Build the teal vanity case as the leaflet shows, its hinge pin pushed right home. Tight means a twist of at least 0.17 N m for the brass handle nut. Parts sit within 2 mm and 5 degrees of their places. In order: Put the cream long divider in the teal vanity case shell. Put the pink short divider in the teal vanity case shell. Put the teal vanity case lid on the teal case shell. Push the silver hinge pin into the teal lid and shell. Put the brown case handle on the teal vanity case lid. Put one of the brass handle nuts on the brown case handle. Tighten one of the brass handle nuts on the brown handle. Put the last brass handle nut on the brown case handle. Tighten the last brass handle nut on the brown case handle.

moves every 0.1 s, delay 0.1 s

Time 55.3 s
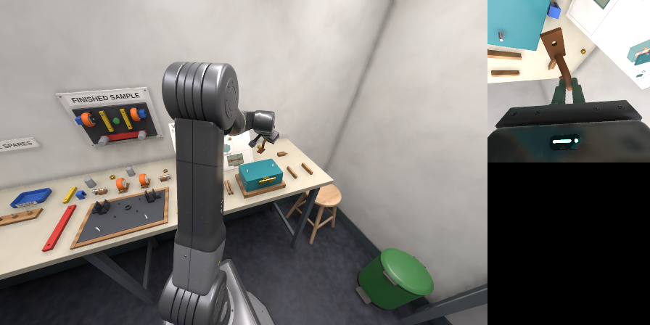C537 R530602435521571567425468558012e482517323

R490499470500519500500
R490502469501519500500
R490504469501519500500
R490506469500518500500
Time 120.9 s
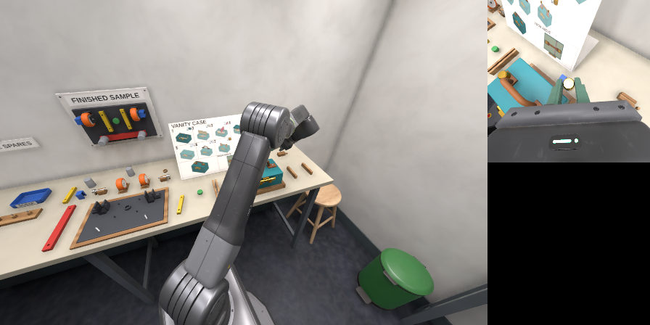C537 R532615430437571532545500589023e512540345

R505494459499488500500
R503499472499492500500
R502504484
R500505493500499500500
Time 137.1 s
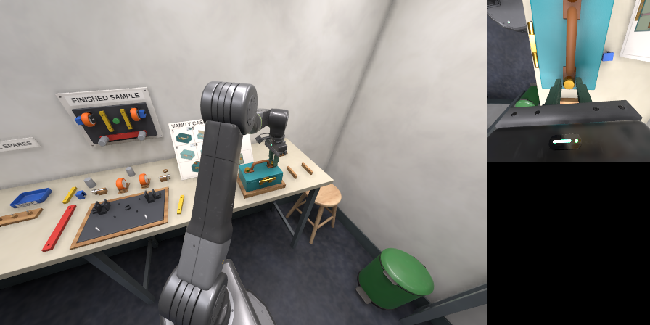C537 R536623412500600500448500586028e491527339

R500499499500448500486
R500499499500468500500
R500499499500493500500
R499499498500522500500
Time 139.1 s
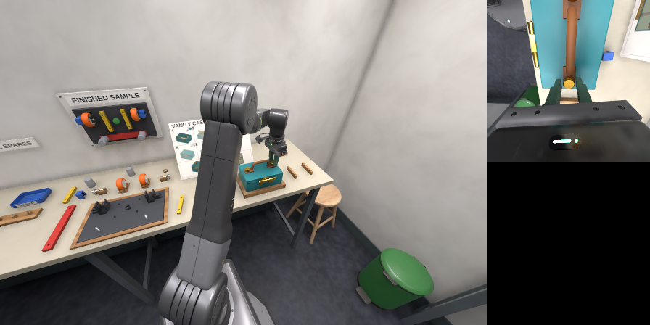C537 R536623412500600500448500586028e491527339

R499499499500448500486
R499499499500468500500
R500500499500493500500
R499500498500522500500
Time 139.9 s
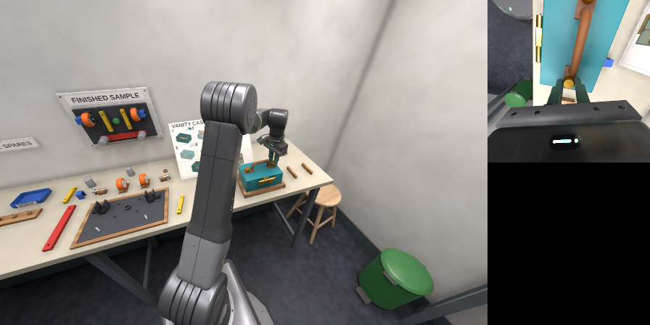C537 R536623412501600500452500588023e491527339

R500500498500556500500
R499500498500557500500
R499500498500553500500
R499500498500533500500
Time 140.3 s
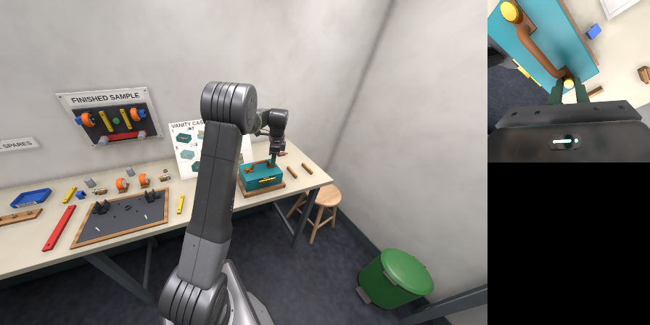C537 R536623412500600500532500595023e491527339

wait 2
R499499498500500500500
hold
R499500498500500500510
R499500499500499500505
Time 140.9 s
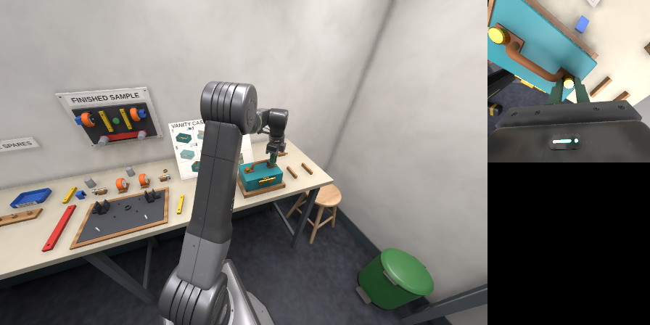C537 R536623412500600500550500587023e491527339

R499499499500494500500
R499500498500475500500
R500499499500456500500
R500499499500446500500
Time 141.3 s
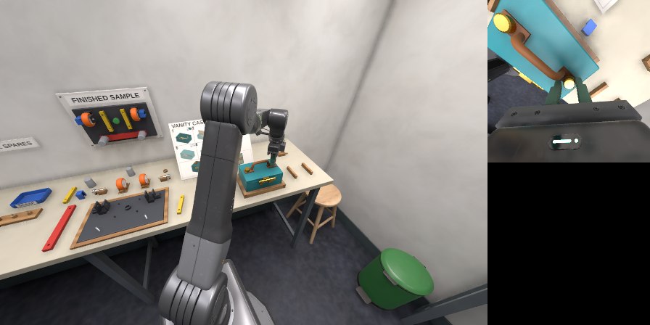C537 R536623411500600500527500596028e491527339

R500499499500444500500
R499499499500444500500
R499499499500445500500
R499499499500445500500
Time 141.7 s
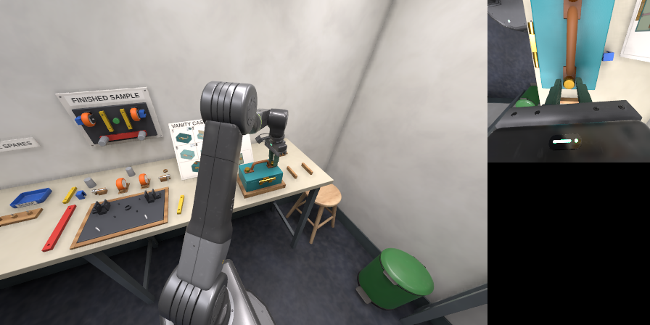C537 R536623412501600500448500585028e491527339

R500499499500448500486
R500499499500467500500
R500499499500493500500
R499499498500522500500
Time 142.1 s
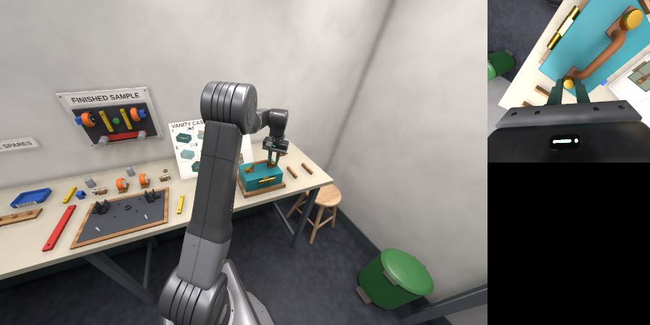C537 R536623412500600500409500542023e491527339

R499499498500544500500
R499499499500554500500
R499499499500556500500
R499499499500556500500
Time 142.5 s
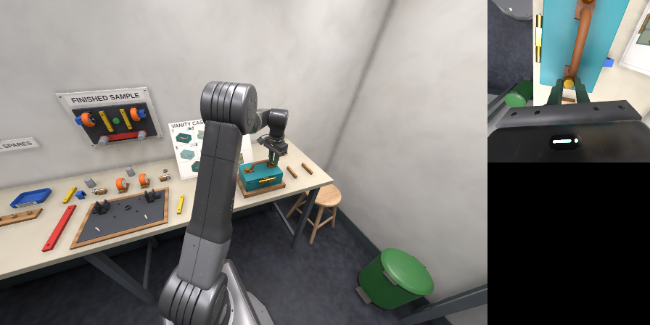C537 R536623412500600500452500588023e491527339

R499499499500556500500
R499499499500556500500
R499499498500552500510
R499499498500532500505
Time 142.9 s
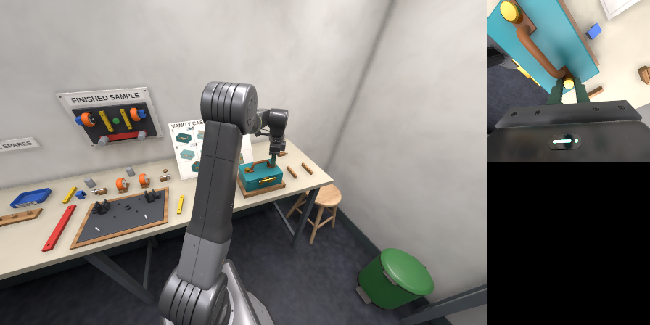C537 R536623412500600500532500595023e491528339

R499499499500507500500
R499499499500478500500
R499499499500456500500
R500499498500446500500
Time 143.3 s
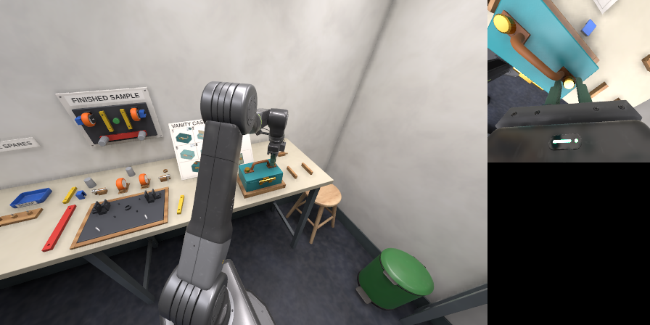C537 R536623412500600499528500596028e491528339

R500499499500444500500
R500499499500444500500
R500499499500444500500
R500499499500445500500
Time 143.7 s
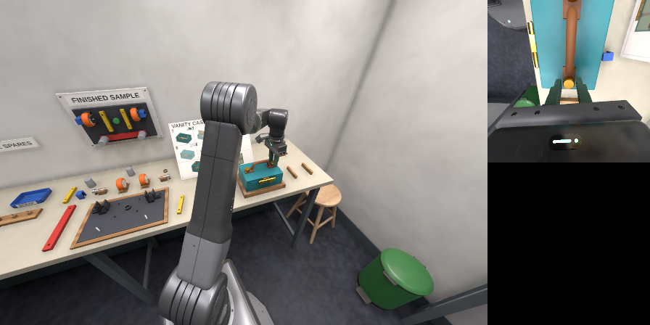C537 R536623412501600500448501585028e491527339

R499499499500448500486
R499499499500468500500
R499499499500493500500
R499500498500522500500
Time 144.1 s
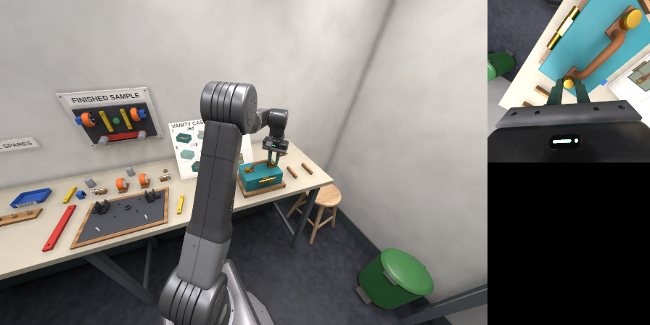C537 R536623412500600500410500543023e491527339

R500500498500544500500
R500500498500554500500
R500500498500556500500
R499500498500556500500
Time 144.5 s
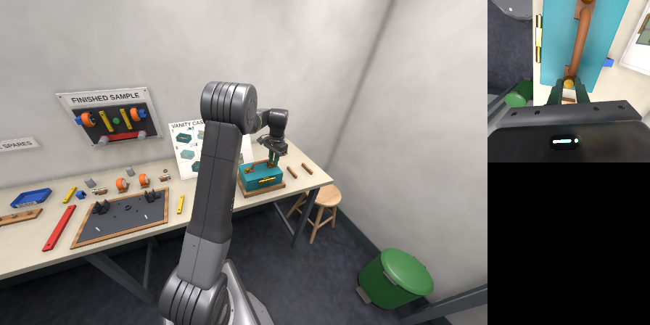C537 R536623412500600500452500588023e491527339

R499499498500556500500
R499499499500556500500
R499499498500552500500
R499499498500533500500
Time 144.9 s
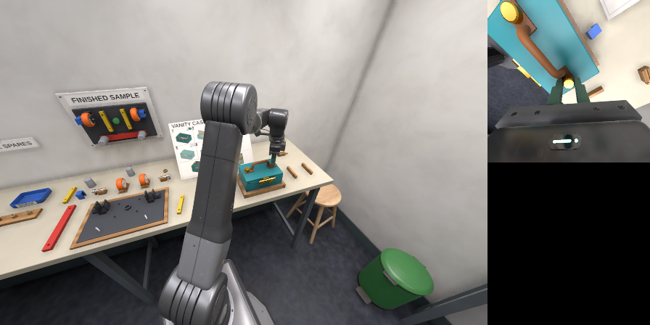C537 R536623412500600499532500595023e491528339

hold
hold
hold
R499499499500499500510
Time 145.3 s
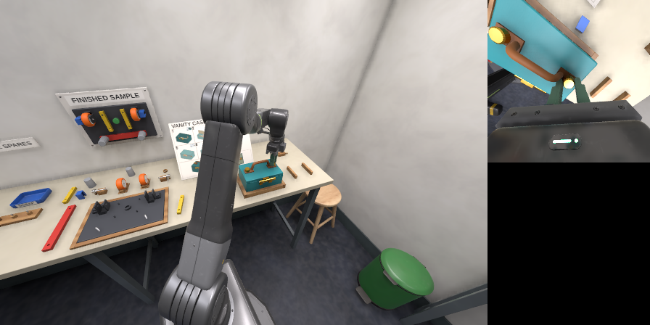C537 R536623412500600499550500587023e491527339

R499499499500495500505
R499499499500476500500
R499499499500456500500
R500499499501446500500
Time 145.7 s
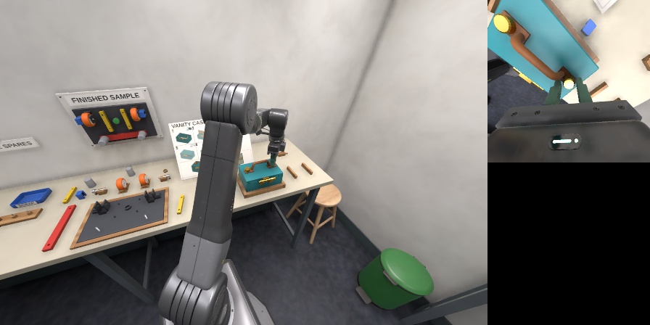C537 R536623412500600499528500596028e491528339

R500499499501444500500
R500499499500444500500
R499499499500444500500
R499499499500444500500
